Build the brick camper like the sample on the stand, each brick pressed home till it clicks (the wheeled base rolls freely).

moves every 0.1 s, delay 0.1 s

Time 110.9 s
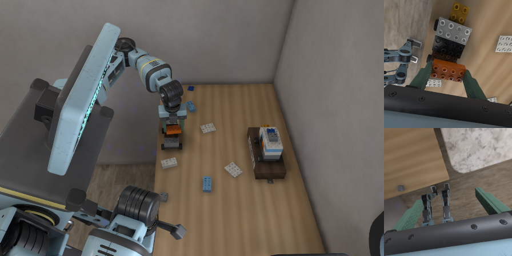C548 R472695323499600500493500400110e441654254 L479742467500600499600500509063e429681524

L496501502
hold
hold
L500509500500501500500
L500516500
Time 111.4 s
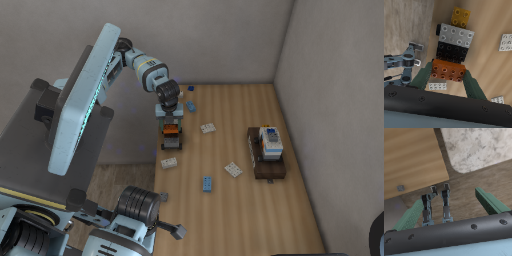C548 R472695323499600500493500400110e441654254 L477743467500600499600500504063e425682525

L501515501
L501511501
L500507501
L500505502
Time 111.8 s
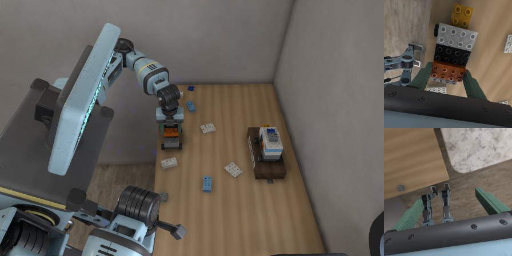C548 R472695323499600500493500400110e441654254 L477749468500600499600500503063e426683525

L500507501
L500510500500500501500
L499514500
L499516501
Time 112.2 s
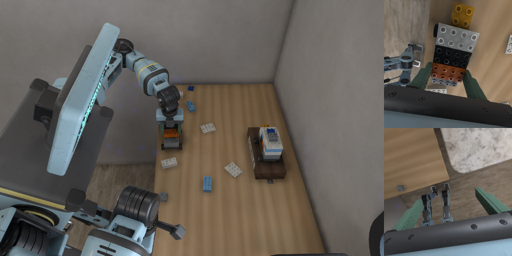C548 R472695323500600500493500400110e441654254 L477750468500600499600500503063e426683524

hold
hold
hold
hold
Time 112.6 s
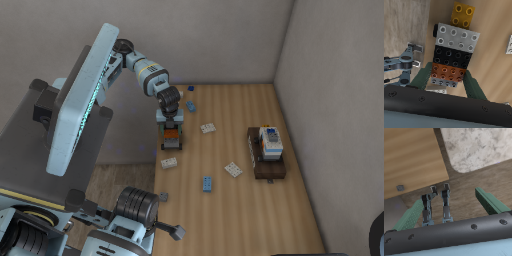C548 R472695323500600500493500400110e441654254 L477750468500600500600500503063e426683524

hold
L499509501
L500503502500500500514
L500502501
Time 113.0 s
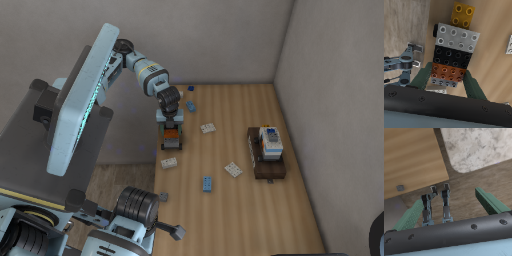C548 R472696323500600500493500400110e441654254 L477750468500600500600500503063e426684524

L500501500
hold
L500497500
L500489500
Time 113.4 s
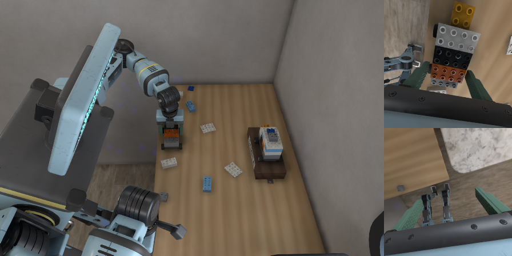C548 R472695323500600500493500400110e441654254 L477751468500600500600500503077e426684525

L500481497
L499480483500497500500e513493496
L498485467501493500503e529490491
L497498455501490501500
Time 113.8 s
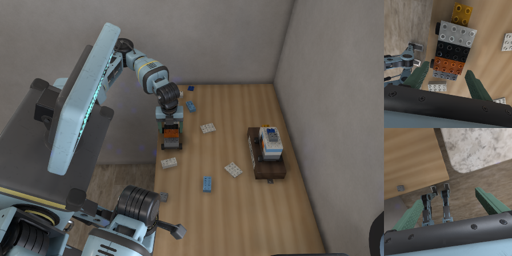C548 R472695323500600500493500400110e441654254 L477744465500600499600500505077e427682524

L497511451500490501500
L497521454500490500500
L497526462500490500500
L498526475500492500500
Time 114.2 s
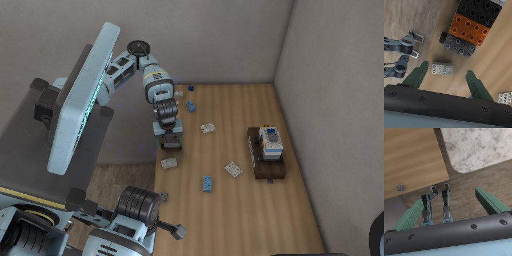C548 R472695323499600500493500400110e441654254 L476748445500600500598500519080e447681515

L499521488499494500500e513508489
L500512496e504502497
L500504499500499499500
hold
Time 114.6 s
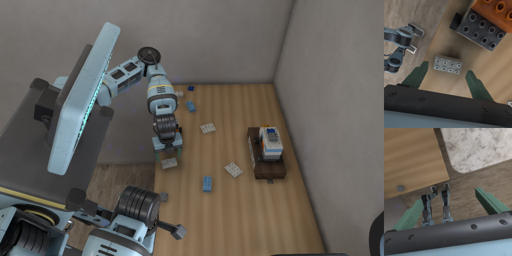C548 R472695323499600500493500400110e441654254 L475756438499600500596501528080e454684510

L500500500500500500500
L500501501
L500507500
L500513499
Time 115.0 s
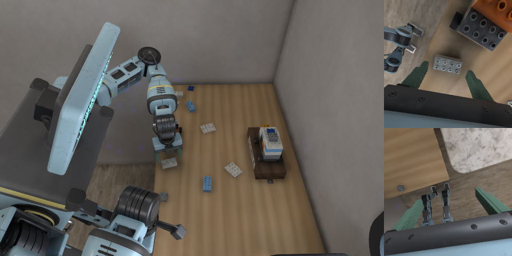C548 R472695323499600500493500400110e441654254 L475757438500600500596500529080e454684510

L500517499
L500517500
L500511501
L500505500
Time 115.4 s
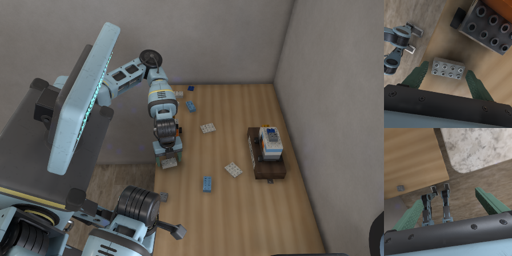C548 R472695323499600500493500400110e441654254 L475763438500600500596500528080e455688509

L500502500
hold
hold
L500500500500500500460
